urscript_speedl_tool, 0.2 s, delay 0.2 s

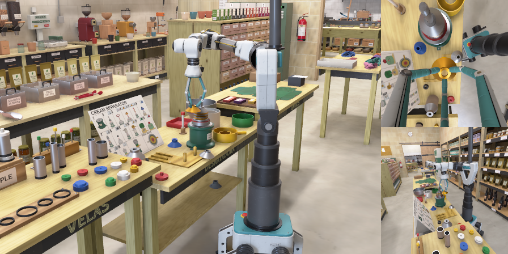R 13 509 2051, 0 100 -1, 46 0 -89, 28, tips 0 -20 199, 18 10 199, -17 10 199. Base. Camera 773, 0 29 96, 100 0 0

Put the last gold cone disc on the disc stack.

speedl(in_tool([0.137, -0.142, -0.101, 0.00, 0.00, 0.00]), a=5)
rq_move(236)
set_thumb([0.000, 0.000, 0.000])
set_index([0.000, 0.000, 0.000])
set_middle([0.000, 0.000, 0.000])
set_base([0.000, 0.000, 0.00])
